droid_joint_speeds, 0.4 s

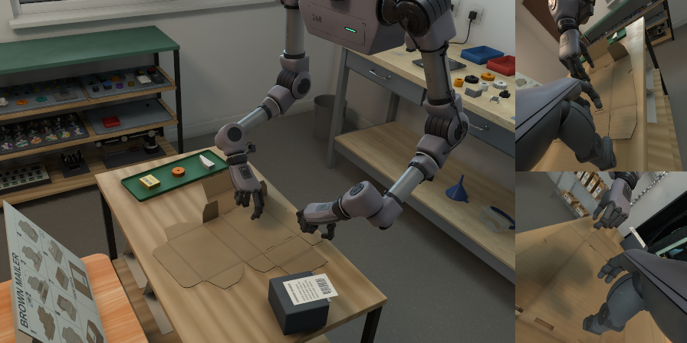R joints -10 -3 82 -142 67 75, 328 -41 826, 15 2 -99, 4 100 3, 70, tips 15 5 125, 24 90 126, 5 90 125, -11 39 66, -27 37 59. L joints -25 14 86 -113 54 83, 244 156 818, 5 -12 -99, -42 90 -13, 31, tips 16 -14 111, 24 -77 110, 5 -44 74, -11 -40 66, -27 -38 60. Torso joints 624. Base. Camera 1105 878 1742, -56 -63 -54, -77 64 4

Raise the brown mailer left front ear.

[0.07, 0.00, -0.30, 0.07, -0.18, -0.16, 0.28, 0.000, 0.000, 0.000, 0.000, 0.000, 0.000, 0.000, 0.000, 0.000, 0.000, 0.003, 0.000, 0.000, 0.000, 0.000, 0.04, -0.04, -0.15, 0.03, -0.04, -0.14, 0.69, 0.000, -0.003, -0.009, 0.000, 0.002, -0.005, 0.000, -0.001, 0.000, 0.000, 0.000, -0.003, 0.000, 0.000, 0.001, 0.000, 0.000, 0.000, 0.000]
